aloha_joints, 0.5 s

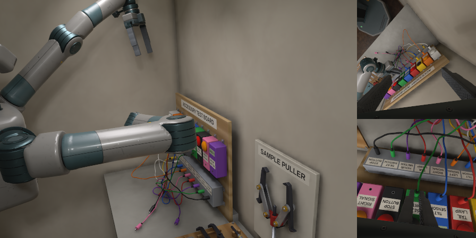R joints 94 33 -99 120 -141 99 -73, 694 -186 1077, 74 -28 -61, 35 94 0, 13. L joints 137 -16 136 26 57 111 127, 698 88 1485, 13 -19 -97, 82 57 0, 128. Torso joints 752. Base. Camera -49 -1100 1572, 59 76 -28, 78 -62 -6
[2.396, -0.278, 2.365, 0.461, 0.997, 1.937, 2.210, 1.00, 1.634, 0.572, -1.733, 2.091, -2.458, 1.721, -1.276, 0.10, 0.752, 0.000, 0.000, 0.000]

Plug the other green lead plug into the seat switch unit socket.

[2.380, -0.267, 2.366, 0.427, 0.999, 1.944, 2.227, 1.00, 1.633, 0.580, -1.736, 2.039, -2.465, 1.673, -1.313, 0.00, 0.752, 0.000, 0.000, 0.000]
